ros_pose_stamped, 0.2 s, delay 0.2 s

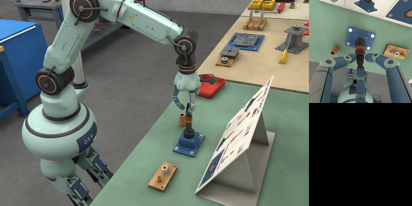R 528 51 189, -1 -1 -100, -36 -93 1, 23, tips 0 -19 146, 17 10 147, -17 10 146. Base. Camera 802 -795 803, -36 75 -55, 92 38 -9
pose: {position: {x: 0.5280, y: 0.0506, z: 0.1891}, orientation: {x: 0.983, y: -0.182, z: -0.002, w: 0.004}}
gripper: {position: 0.0232}
thumb: {thumb_x: 0.0000, thumb_y: -0.0194, thumb_z: 0.1461}
index: {index_x: 0.0169, index_y: 0.0101, index_z: 0.1466}
middle: {middle_x: -0.0169, middle_y: 0.0100, middle_z: 0.1462}
base: {forward: 0.0000, left: 0.0000, turn_left: 0.000}

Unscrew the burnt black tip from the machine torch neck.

pose: {position: {x: 0.5280, y: 0.0504, z: 0.1890}, orientation: {x: 0.909, y: -0.418, z: -0.003, w: 0.003}}
gripper: {position: 0.0139}
thumb: {thumb_x: 0.0000, thumb_y: -0.0154, thumb_z: 0.1461}
index: {index_x: 0.0129, index_y: 0.0071, index_z: 0.1466}
middle: {middle_x: -0.0129, middle_y: 0.0080, middle_z: 0.1462}
